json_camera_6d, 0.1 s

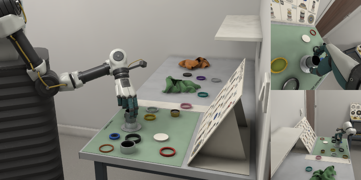R -20 88 1305, 3 94 34, 29 32 -90, 49, tips 16 14 124, 24 78 125, 6 78 126, -10 43 57, -22 41 51. Base. Camera 604, -3 -94 -34
{"arm": {"position": [-0.020, 0.088, 1.305], "rotation": [0.957, -0.125, 0.262, 0.289, 0.322, -0.902], "gripper": 0.049, "thumb": [0.016, 0.014, 0.124], "index": [0.024, 0.078, 0.125], "middle": [0.006, 0.078, 0.126], "ring": [-0.010, 0.043, 0.057], "little": [-0.022, 0.041, 0.051]}, "base": [0.000, 0.000, 0.000]}

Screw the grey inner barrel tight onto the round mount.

{"arm": {"position": [-0.020, 0.089, 1.305], "rotation": [0.765, -0.245, 0.596, 0.643, 0.245, -0.725], "gripper": 0.052, "thumb": [0.016, 0.014, 0.124], "index": [0.024, 0.080, 0.125], "middle": [0.006, 0.081, 0.126], "ring": [-0.010, 0.041, 0.060], "little": [-0.021, 0.040, 0.055]}, "base": [0.000, 0.000, 0.000]}
